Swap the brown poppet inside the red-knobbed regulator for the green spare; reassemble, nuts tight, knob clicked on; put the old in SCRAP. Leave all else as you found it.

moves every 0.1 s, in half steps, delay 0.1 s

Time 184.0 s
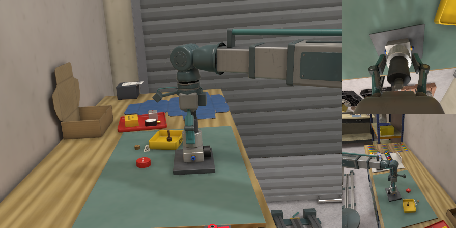C515 R508590509500600500500500600065e529534495

R500500500500350500500
R500500500500348500500
R500500500500346500500
R500500500500346500500
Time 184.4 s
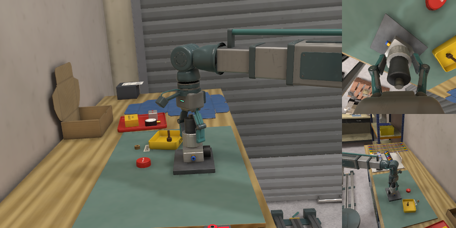C515 R508590509500600500427500568065e529534495

R500500500500346500500
R500500500500346500500
R500500500500346500500
R500500500500348500500
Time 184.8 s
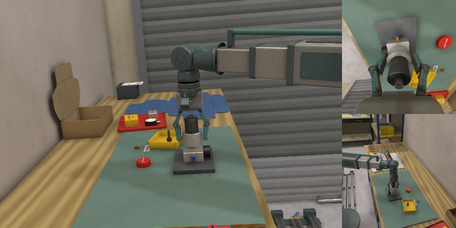C515 R508590509500600500400500491065e530534495

R500500500500348500500
R500500500500348500500
R500500500500346500500
R500500500500346500500
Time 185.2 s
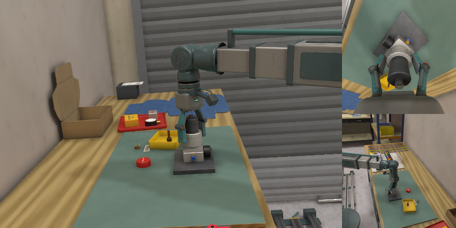C515 R508590509500600500431500427065e530534496

R500500500500346500500
R500500500502346499500
R500500500502346499500
R500500500500346500500
